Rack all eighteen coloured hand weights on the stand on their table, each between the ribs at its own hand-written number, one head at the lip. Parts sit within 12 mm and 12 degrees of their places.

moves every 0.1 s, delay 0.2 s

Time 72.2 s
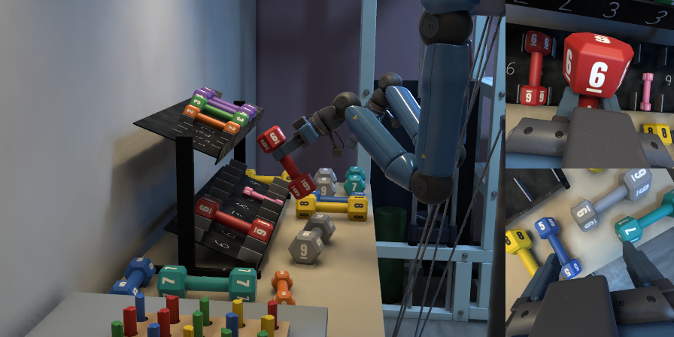C512 R588595802459588524550500587094e646589731 L518585698422560518522500597030e609589634

L494496457
L493497452500498500500
L492498449500497500500
L492498449
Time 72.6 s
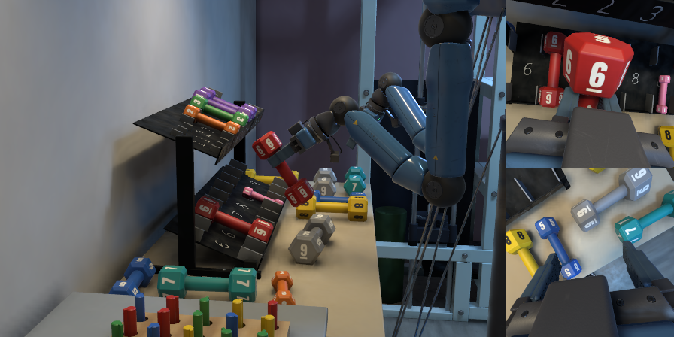C512 R588595802459588524550500587094e646589731 L514587683422560517521500598030e615589628

L491499450500498500500
L491500452500497500500
L490501458500497501500
L489501466
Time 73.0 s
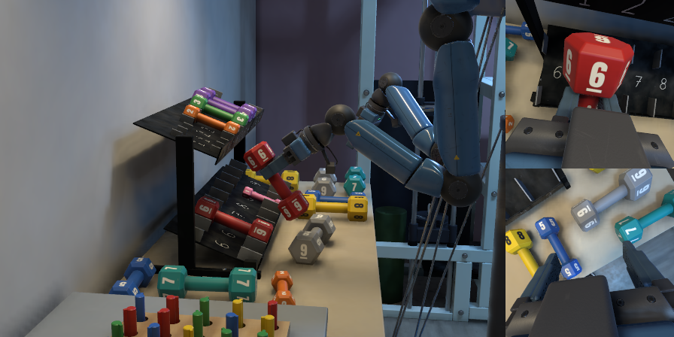C512 R588595802459588524550500587094e646589731 L509590660422560514518500598030e624588627

L491500477500499501500
L494498487
L499494495500499500500
hold
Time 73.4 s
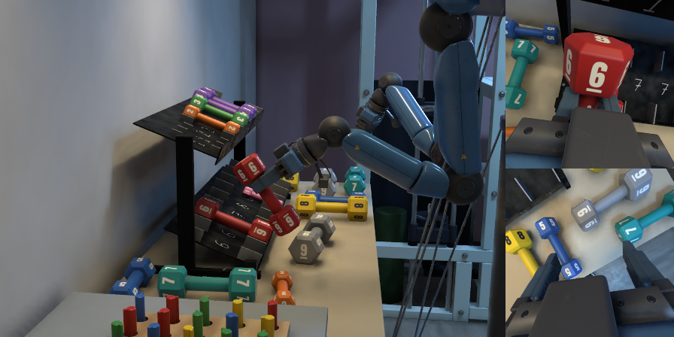C512 R588595802459588524550500587094e646589731 L503594644420559512515500599030e625588631

hold
L504491501
L502492501
L497495502
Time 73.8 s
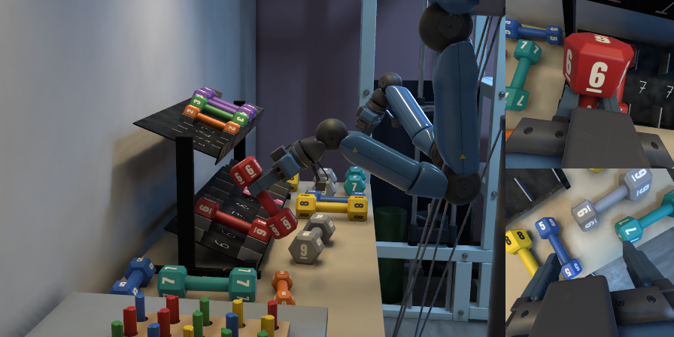C512 R588595802459588524550500587094e646589731 L502595643420559511514500599030e624588631

L490498503
L483502504501501501500
L478506504
L477510504500500498500
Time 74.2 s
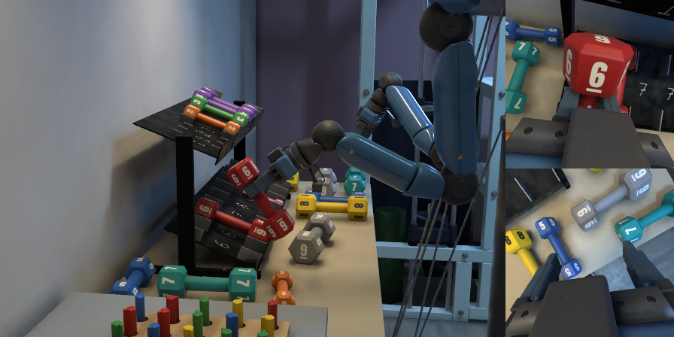C512 R588595802459588524550500587094e646589731 L499597643420559511514500599030e621589631

L478512504499500496500
L481513504499500494500
L486513503498500491500
L491509502498500489500
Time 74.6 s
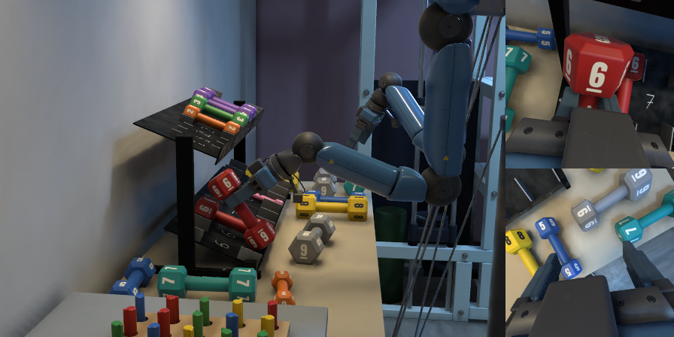C512 R588595802459588524550500587094e646589731 L487605645421560512515499599030e611589632

L494508502498500488500
L495510502499500489500
L494514502499500491500
L494513501500500492500
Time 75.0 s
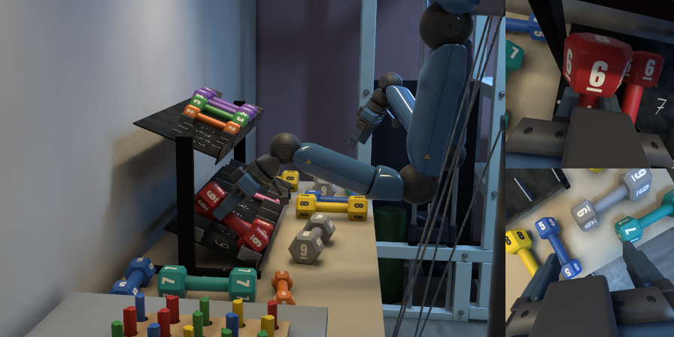C512 R588595802459588524550500587094e646589731 L481612646433573510515500599031e598588633

L496508501499501493500
L497503501499500496500
L498502501500500498500
L498502501500500498500
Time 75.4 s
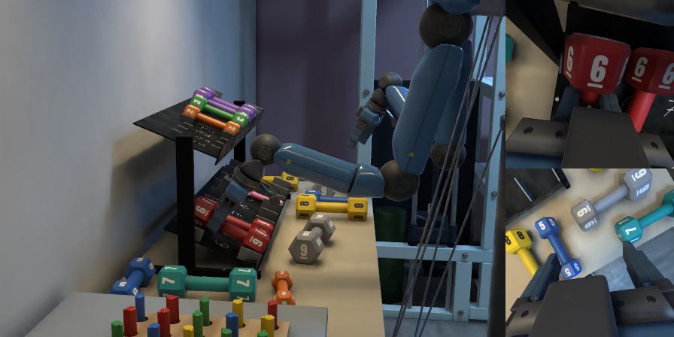C512 R588595802459588524550500587094e646589731 L478619647446584508515500599030e588586634

L498502501500500499500
L499500500500500500500
L499499500501500501500
hold
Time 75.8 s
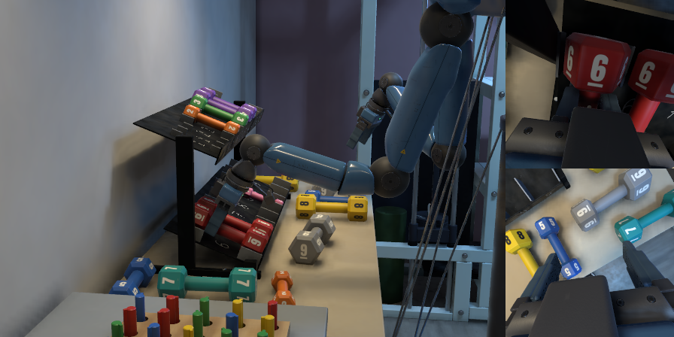C512 R588595802459588524550500587094e646589731 L477622647454588507515500599031e582585635

L500497500
hold
hold
L499502500500500503516
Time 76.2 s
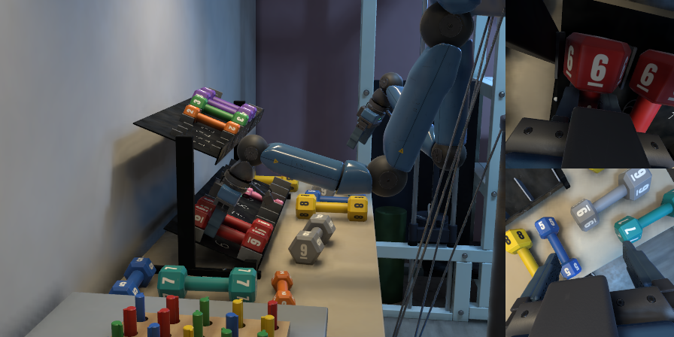C512 R589595802458588524550500587094e646589731 L476623647455589507515500599030e581584635

hold
hold
hold
hold
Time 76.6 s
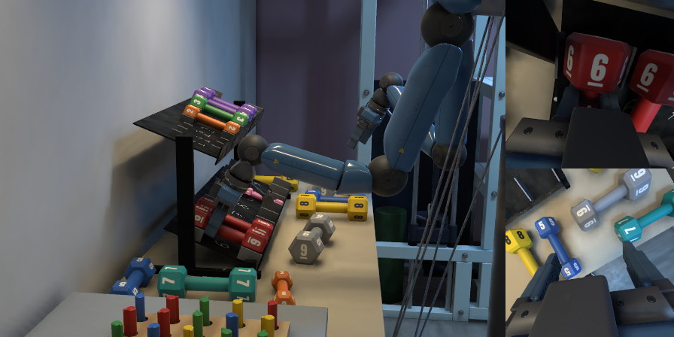C512 R589595802458588524550500587094e646589731 L476623647455589507515500599030e581584635

hold
hold
hold
L503495499
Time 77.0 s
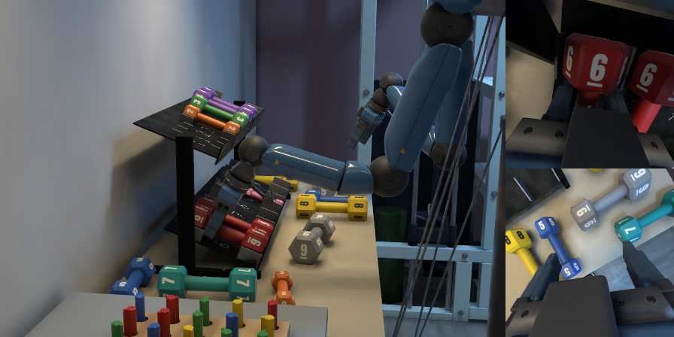C512 R589595802458588524550500587094e646589731 L476623647453588507515500599046e582585635

L507488499
L511480498
L513475497
L514480491
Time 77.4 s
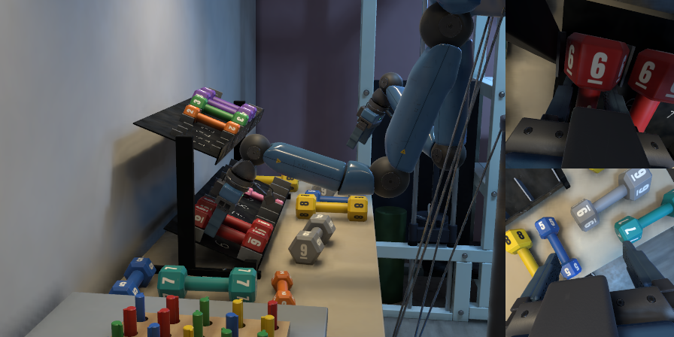C512 R588595802459588524550500587094e646589731 L477621647454588507515500599047e583585635

L514490482500500499500
L512496469500501498500
L510499457500501498500
L506503450500501498500
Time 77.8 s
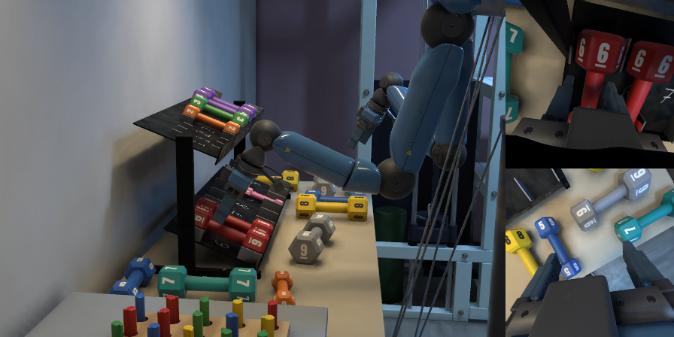C512 R589595802458588524550500587094e646589731 L483613643453588507515500599046e586586634

L501505449499500498500
L496507449499500497500
L491509450499500497500
L488510450499500497500
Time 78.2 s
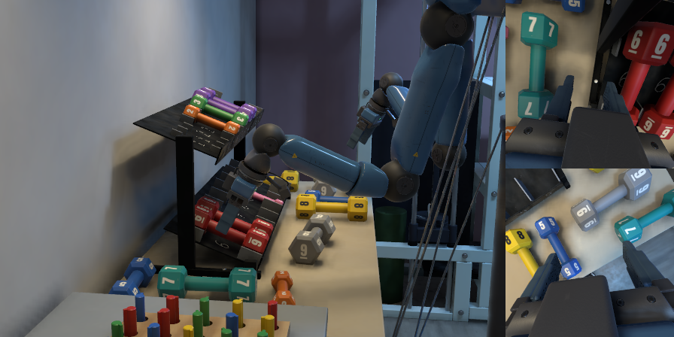C512 R589595802458588524550500587094e646589731 L485613622456589508516500599046e586586629

L487511450499500497500
L488511450499500497500
L490510451499500497500
L491510452499500498500
